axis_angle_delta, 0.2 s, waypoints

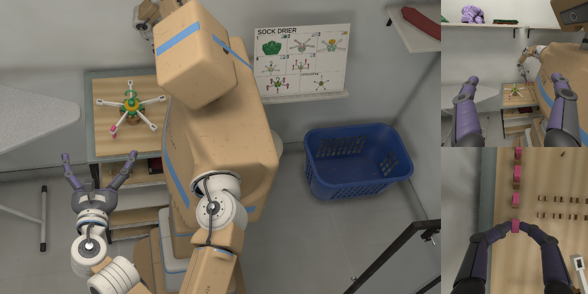R -7 -659 114, -40 -1 -91, -2 100 -1, 8, tips 0 -11 146, 0 14 146. L 275 126 672, -12 -99 -7, -99 12 6, 126, tips 0 75 146, 0 -74 147. Base. Camera 203 727 1567, -18 -54 -82, -98 19 9

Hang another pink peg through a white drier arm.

right position: 1.2 0.4 1.2; rotation: 0.01 0.00 1.00 6.5; gripper: 0.0; thumb: 0.0 1.2 -0.5; index: 0.0 -1.8 -0.8
left position: 0.0 0.0 0.0; rotation: -0.59 -0.77 0.22 0.1
